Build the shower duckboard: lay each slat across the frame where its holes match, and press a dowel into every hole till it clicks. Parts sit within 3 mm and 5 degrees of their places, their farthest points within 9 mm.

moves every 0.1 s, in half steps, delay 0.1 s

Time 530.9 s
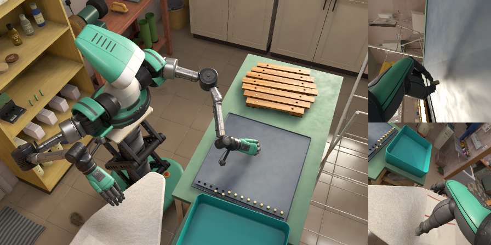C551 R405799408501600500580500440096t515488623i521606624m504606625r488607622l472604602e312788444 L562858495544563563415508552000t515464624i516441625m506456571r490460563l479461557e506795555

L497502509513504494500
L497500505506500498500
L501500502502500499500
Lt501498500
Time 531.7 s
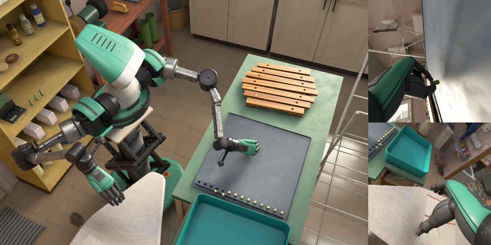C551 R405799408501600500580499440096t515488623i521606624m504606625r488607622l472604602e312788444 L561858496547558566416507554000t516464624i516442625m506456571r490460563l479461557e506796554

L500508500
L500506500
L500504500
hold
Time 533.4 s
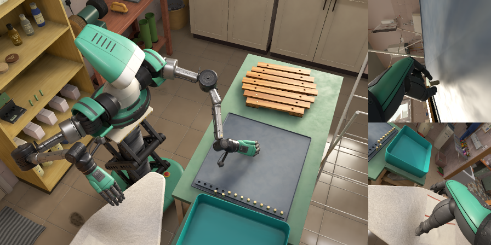C551 R405799408501600500580499440096t515488623i521606624m504606625r488607622l472604602e312788444 L561860496547558566416507554009t515470624i515436625m506456573r490460565l479461559e506797554

L500478500
L501474502495502506500
L501480504487504512500
L502486506481506519500
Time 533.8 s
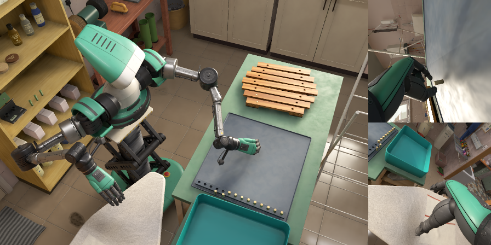C551 R405799407501600500580500440096t515488623i521606624m504606625r488607622l472604602e312788444 L561856496545563563416505555009t515470624i515436625m506456574r490460566l479461560e507794558

L502488508475508522500
L502488508474508523500e512482559
L502488508472508525500
L502488508472510525500
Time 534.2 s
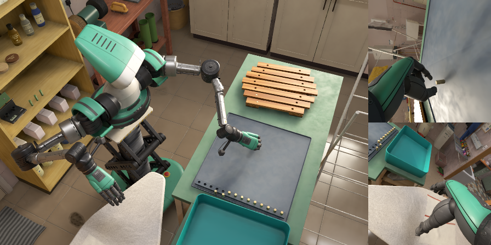C551 R405799408501600500580499440096t515488623i521606624m504606625r488607622l472604602e312789444 L561854497537580548419502559009t515470624i515436625m506456574r490460566l479461560e510791569

L504486507470510526500
L504490507471508528500
L504490507473508527500
L505490509472510525500
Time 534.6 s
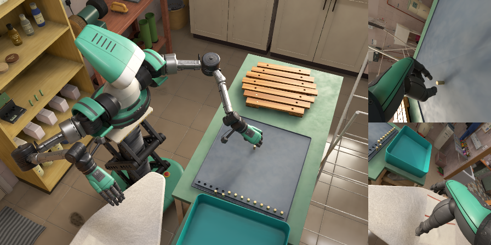C551 R405799408501600500580499440096t515488623i521606624m504606625r488607622l472604602e312789444 L562853498522594527423500564009t515470624i515436625m506456574r490460566l479461560e510791581

L503492510472510525500
L503492510472508525500
L504492507473508523500
L504494505481506519500e495498525
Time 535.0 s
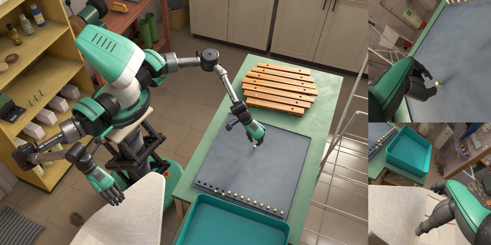C551 R405799408501600500580499440096t515488623i521606624m504606625r488607622l472604602e312789444 L562851498506600507427500569009t515470624i515436625m506456574r490460566l479461560e509792590

L501496504485504513500
L502496501492502507500
L501500502497502503500
hold
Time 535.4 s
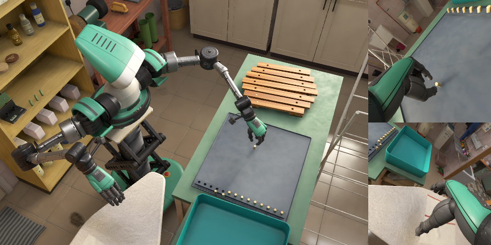C551 R405799408501600500580500440096t515488623i521606624m504606625r488607622l472604602e312789444 L562851499500600500429500571009t515470624i515436625m506456574r490460566l479461560e508792592

hold
hold
L501512498
L505526496
L505532496
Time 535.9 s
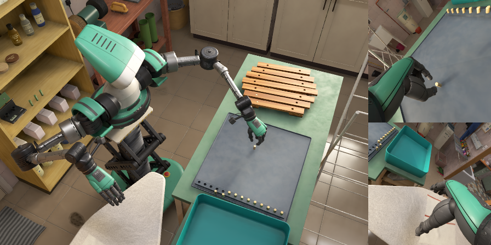C551 R405799408501600500580499440096t515488623i521606624m504606625r488607622l472604602e312789444 L562852498500600500429500571009t515470624i515436625m506456574r490460566l479461560e508793591

L503530497
L500526500
L500520500
hold
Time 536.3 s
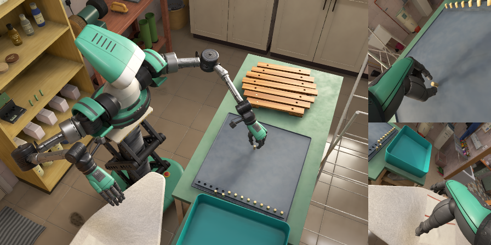C551 R405799408501600500580500440096t515488623i521606624m504606625r488607622l472604602e312789444 L563858498500600500429500571009t515470624i515436625m506456574r490460566l479461560e509795590

hold
hold
Lt500497500i500502500
Lt500494500i500504500
Li500504500
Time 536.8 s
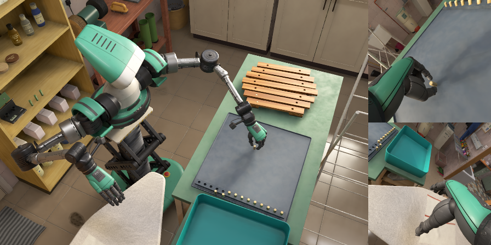C551 R405799408501600500580499440096t515488623i521606624m504606625r488607622l472604602e312789444 L563859498500600500429500571006t515468625i516438625m506456574r490460566l479461560e509795590

Lt499495500i500505500
Lt500498499i500502499
Lt500497499i500503499m500500498r500500498l500500498
L500498500t501496499i501503499m500500497
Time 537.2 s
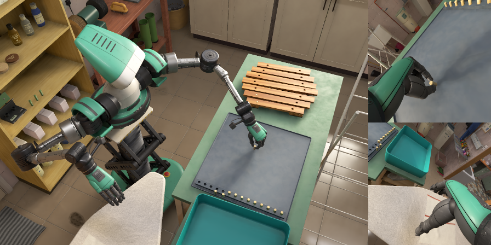C551 R405799408501600500580499440096t515488623i521606624m504606625r488607622l472604602e312789444 L563859498500600500429500571001t515465624i516441625m506456574r490460566l479461559e509795590

L500488500r500500497l500500498
L500472500
L498454501t500497499m500500499l500499499
L498444501
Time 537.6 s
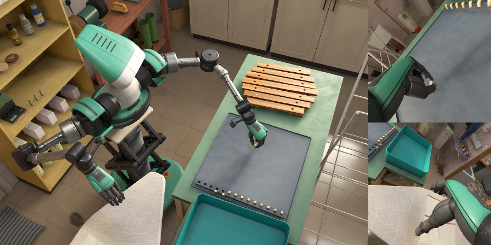C551 R405799408501600500580500440096t515488623i521606624m504606625r488607622l472604602e312789444 L563854498500600500429500571001t515464624i516441625m507456571r490460563l478461557e509794591

L500448500
L500460500501500502500
L500476500e501486498
hold
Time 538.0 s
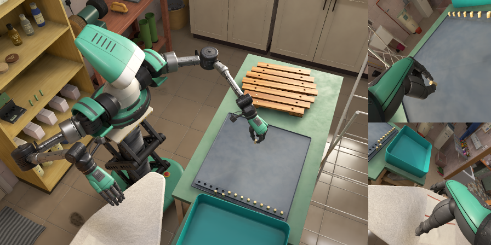C551 R405799408501600500580499440096t515488623i521606624m504606625r488607622l472604602e312788444 L563845498500600500429500571001t515464624i516441625m507456571r490460563l478460557e509791591

hold
hold
L503500516
L505498538
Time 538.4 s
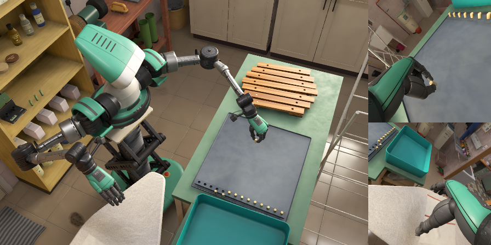C551 R405799407501600500580500440096t515488623i521606624m504606625r488607622l472604602e312788444 L563845499499600500429499571001t515464624i516441625m507456571r490460563l478460557e508790592

L509498564
L511496583500502500500
L513496596
L513496605500502500500
